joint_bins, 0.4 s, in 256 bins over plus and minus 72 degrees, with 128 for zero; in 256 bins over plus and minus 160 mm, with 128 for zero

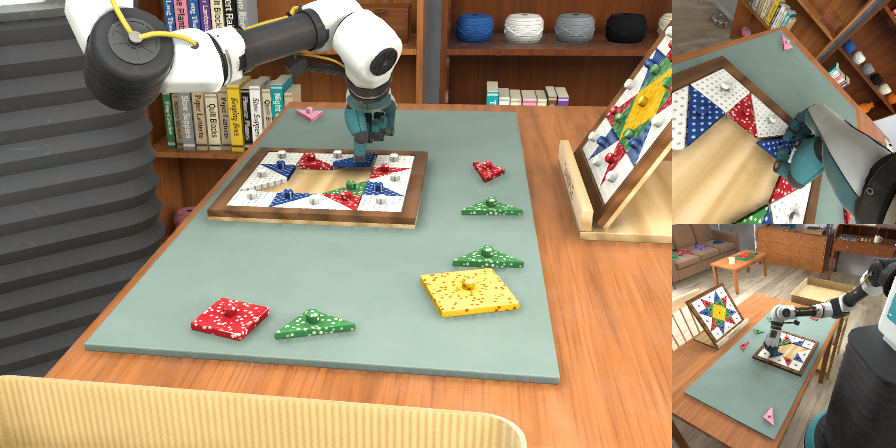R joints 2 38 99 67 -75 -54, 407 -333 30, 0 0 -100, 54 84 0, 3, tips 18 33 106, 18 58 108, 6 45 65, -10 42 57, -21 42 52. Torso joints 361. Base. Camera -206 -1314 414, 46 80 -39, 86 -51 -3

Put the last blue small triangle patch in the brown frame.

130 125 125 126 127 126 1 128 128 128 128 128 128 128 128 128 128 128 128 128 128 128 128 128 128 128
